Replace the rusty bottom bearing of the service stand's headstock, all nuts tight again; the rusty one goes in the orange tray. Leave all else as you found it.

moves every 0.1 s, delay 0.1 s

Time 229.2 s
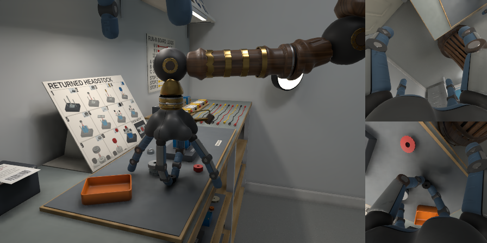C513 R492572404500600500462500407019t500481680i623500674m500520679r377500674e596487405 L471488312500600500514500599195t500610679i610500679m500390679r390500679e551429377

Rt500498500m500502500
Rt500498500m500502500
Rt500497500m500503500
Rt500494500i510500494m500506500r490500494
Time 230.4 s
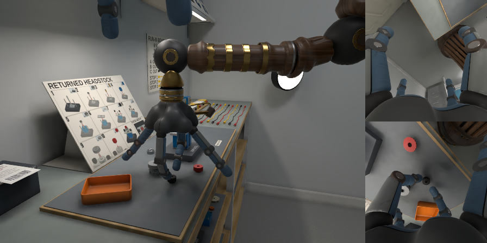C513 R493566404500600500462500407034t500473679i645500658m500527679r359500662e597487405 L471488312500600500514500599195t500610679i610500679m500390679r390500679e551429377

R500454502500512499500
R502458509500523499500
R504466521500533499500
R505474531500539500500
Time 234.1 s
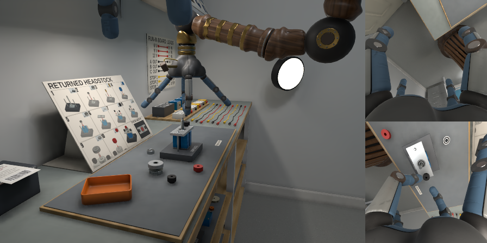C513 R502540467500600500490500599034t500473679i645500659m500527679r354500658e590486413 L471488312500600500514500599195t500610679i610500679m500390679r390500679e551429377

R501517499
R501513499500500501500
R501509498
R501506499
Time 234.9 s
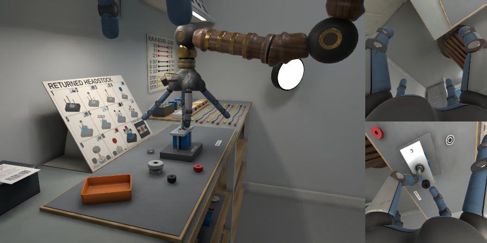C513 R502550467500600499490501599034t500473679i645500659m500527679r354500658e591487412 L471488312500600500514500599195t500610679i610500679m500390679r390500679e551429377

R501499499500499500500
Rt500505500m500494500
R501499499500499500500t500505500m500494500
R501499498500496500500t500505500m500494500
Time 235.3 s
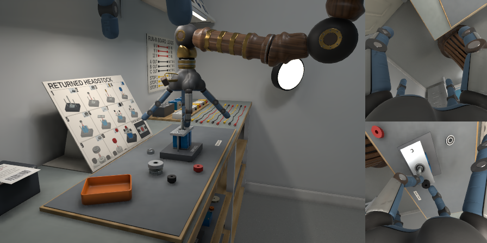C513 R502550467500600499489501599025t500478679i645500659m500522679r354500658e591487412 L471488312500600500514500599195t500610679i610500679m500390679r390500679e551429377

R501499498500490500500t500503500m500494499
R501499499500475500500t500502498i501500499m500495497
R501499499500461500500t500507496i499500501m501488493r503500503
R501499499500455500500t500511493i494500505m501482489r507500506
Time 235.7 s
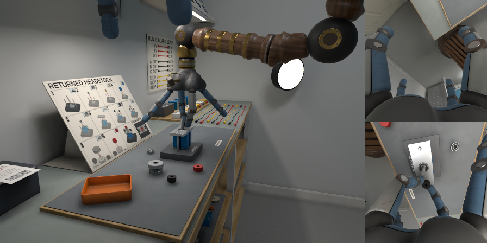C513 R502550467500600499461501592019t500481679i644500659m500519680r354500658e591487413 L471488312500600500514500599195t500610679i610500679m500390679r390500679e551429377

R501498499500454500500t500512493i491500507m501481489r507500506
R501498499500454500500i491500507r508500506
R501498499501454500500i492500506r508500506
R501498499501454500500t500511494i492500505r508500506
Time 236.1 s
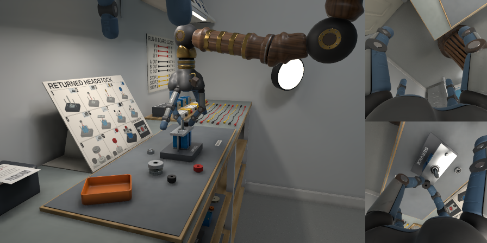C513 R502550467500600499411501545017t500482678i635500667m500518679r363500665e591487413 L471488312500600500514500599195t500610679i610500679m500390679r390500679e551429377

R501498499500455500500i493500504r508500505
R501498499500455500500i494500504r508500505
R501498499500454500500i493500504r506500504
R501498499500454500500r507500504
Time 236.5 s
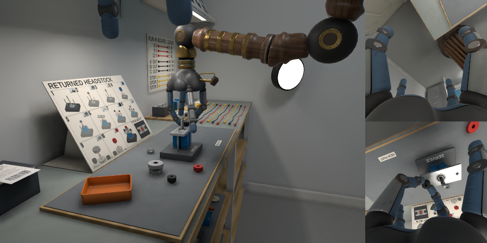C513 R502550467500600500401500484017t500482678i627500672m500518679r372500671e591487413 L471488312500600500514500599195t500610679i610500679m500390679r390500679e551429377

R501498499500455500500i497500501r504500502
R501498499500465500500i497500501
R501498499501484500500i497500501r502500501
Ri496500502r503500501
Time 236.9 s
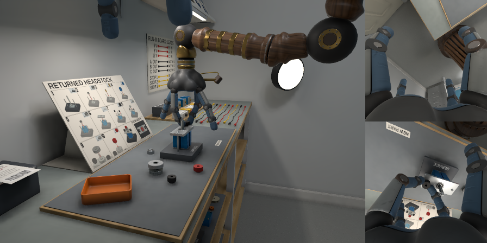C513 R502550467501600500432500426017t500482678i620500675m500518679r378500675e591487413 L471488312500600500514500599195t500610679i610500679m500390679r390500679e551429377

R501498499500500500500i496500502
Rr503500501
Rr504500501
hold
hold
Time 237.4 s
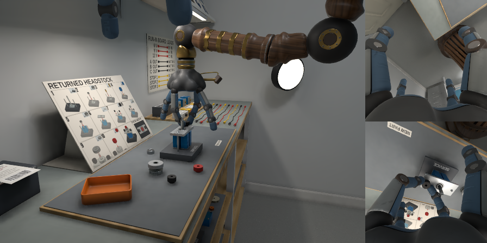C513 R502550467501600500433500426017t500482678i616500677m500518679r385500677e591487413 L471488312500600500514500599195t500610679i610500679m500390679r390500679e551429377

R501497499
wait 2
Rt500508496m501486493
R501497499500501500500t500503499m500495498
R501497499500504500500t500499500m500501500
R501498499501510500500
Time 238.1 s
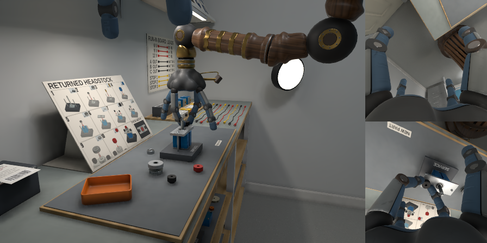C513 R502550467501600500432500426018t500481679i616500677m500519679r385500677e591487413 L471488312500600500514500599195t500610679i610500679m500390679r390500679e551429377

R501498499501525500500t500498499m500501499
R501499499500539500500t500498499m500502499
R501499499500545500500t500497500i502500499m499503499r498500499
R501499499500546500500t500499500m499503499
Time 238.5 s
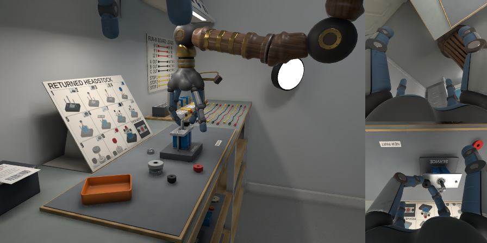C513 R502550467501600500407501464024t500478678i616500677m501522679r385500677e591487413 L471488312500600500514500599195t500610679i610500679m500390679r390500679e551429377

R501499499500546501500i505500497m500502500r495500498
R501499499500546501500t500500501i516500491r486500493
R501499499500546500500t500499501i517500490r483500490
R501499499500546500500i516500489r484500490
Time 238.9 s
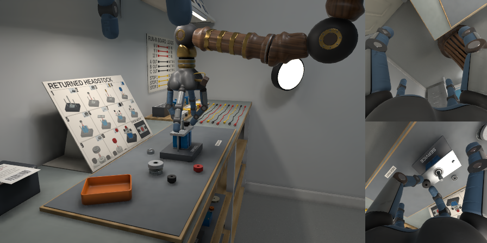C513 R503550468500600500406500534027t500477679i627500671m500524679r375500672e591487413 L471488312500600500514500599195t500610679i610500679m500390679r390500679e551429377

R501499498500546500500i514500490r487500491
R501499498500545500500i511500492r490500493
R501499499500545500500i506500495r492500494
R501499499500546501500i502500498r495500496
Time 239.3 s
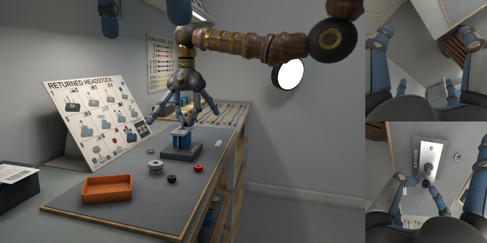C513 R502550467500600500451501587028t500477679i644500659m500524679r358500661e591487413 L471488312500600500514500599195t500610679i610500679m500390679r390500679e551429377

R501499499500535501500
R501499499500516500500
Rr499500499
hold
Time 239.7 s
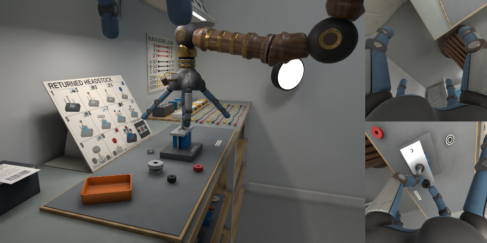C513 R502550467500600500490500600028t500477679i646500658m500524679r355500658e591487412 L471488312500600500514500599195t500610679i610500679m500390679r390500679e551429377

hold
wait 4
Rt500505500m500495500
hold
R501499498500499500500t500506500m500495500
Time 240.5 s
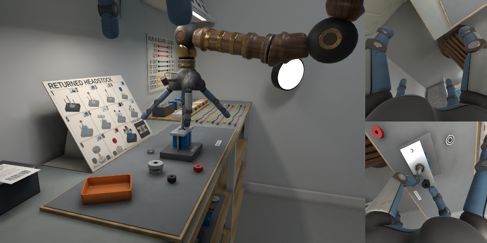C513 R502550467500600499490501599026t500478679i646500658m500523679r354500657e591487412 L471488312500600500514500599195t500610679i610500679m500390679r390500679e551429377

R501499499500498500500t500500499m500495500
R501499499500496500500t500503498m500497498
R501500499500490500500t500507496i496500503m500491495r504500503
R501500499500475500500t500511494i492500506m500487492r507500506
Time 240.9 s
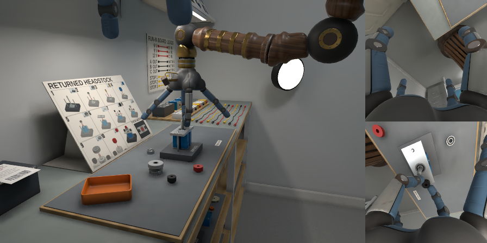C513 R502550467500600499486501599020t500480679i646500658m500519680r354500657e591487412 L471488312500600500514500599195t500610679i610500679m500390679r390500679e551429377

R501499499500461500500t500511494i492500506m500486492r508500506
R501499499500455500500i492500506r508500506
R501498499500454500500t500510495i492500506r508500506
R501498499500455500500i492500505r508500505
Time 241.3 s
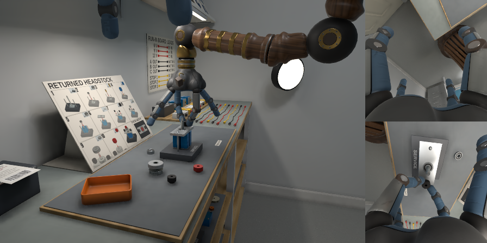C513 R502550467500600499438501579017t500482678i637500665m500518678r363500664e591487413 L471488312500600500514500599195t500610679i610500679m500390679r390500679e551429377

R501499499500455500500i492500505r508500505
R501499499500454500500i492500505r508500505
R501499499500454501500i492500505r508500505
R501499499500454501500i491500504r509500505
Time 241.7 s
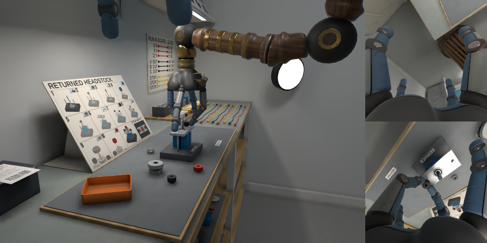C513 R503550467501600499404501528017t500482679i628500670m500518678r371500670e591487413 L471488312500600500514500599195t500610679i610500679m500390679r390500679e551429377

R501499499501454500500i492500504r509500504
R501499499501455500500
R501499499500455500500
R501499499500465500500
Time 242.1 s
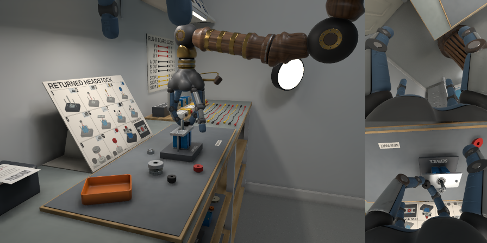C513 R503550467500600500413500451017t500482678i617500676m500519678r383500676e591487413 L471488312500600500514500599195t500610679i610500679m500390679r390500679e551429377

R501499499501483500500
hold
hold
R501499499500501500500t500507496i499500500m501489494
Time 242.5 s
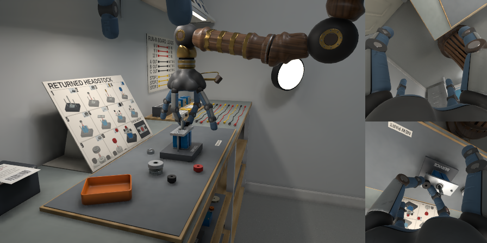C513 R503550467500600500433500425017t500482678i616500677m500519678r384500676e592487413 L471488312500600500514500599195t500610679i610500679m500390679r390500679e551429377

R501499499500502500500t500502499i499500500m500496498
R501499499500505500500t500499500i501500500m500501500
R501499499500510500500t500499500i501500500m500501500
R501499499500525500500t500498500m500502500
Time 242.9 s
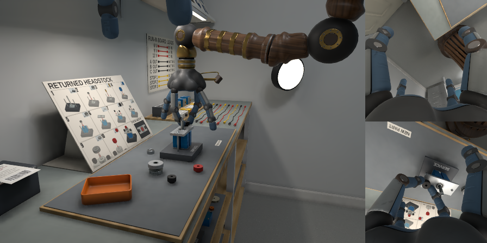C513 R503550467500600500430500428019t500481679i616500677m500520679r384500676e591487413 L471488312500600500514500599195t500610679i610500679m500390679r390500679e551429377

R501499499500539500500t500498500m499502500
R500499499500545500500t500497500i502500499m499502500r498500499
R500499498500546500500
R501499498500546500500i508500496r492500496
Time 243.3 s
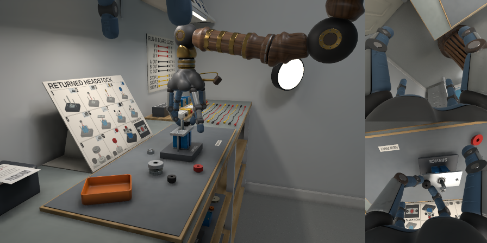C513 R502550467501600500404501473025t500478679i617500677m500522679r384500676e591487413 L471488312500600500514500599195t500610679i610500679m500390679r390500679e551429377

R502499499500546500500i516500491r485500492
R501498499500546500500i517500490r484500491
R501498499500545501500t500499500i516500489r486500491
R501499499500545501500i513500490m501501500r488500491
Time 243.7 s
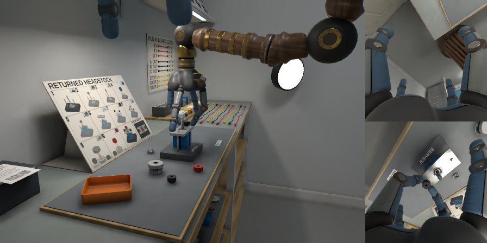C513 R503550467501600500409501542026t500477679i632500669m499523679r369500669e591487413 L471488312500600500514500599195t500610679i610500679m500390679r390500679e551429377

R501500499500546500500r490500492
R500499499500546500500i505500496r493500494
R501498499500546500500i503500498r496500497
R501499499500535500500
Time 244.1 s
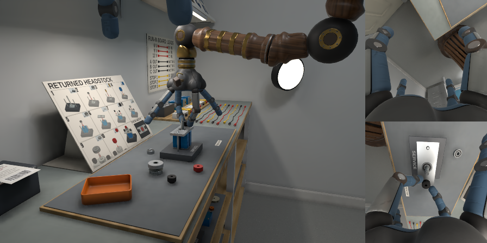C513 R502550467500600500459501591028t500476679i644500659m500524679r357500659e591487413 L471488312500600500514500599195t500610679i610500679m500390679r390500679e551429377

R501499499500516500500r499500499
Ri501500499
hold
hold
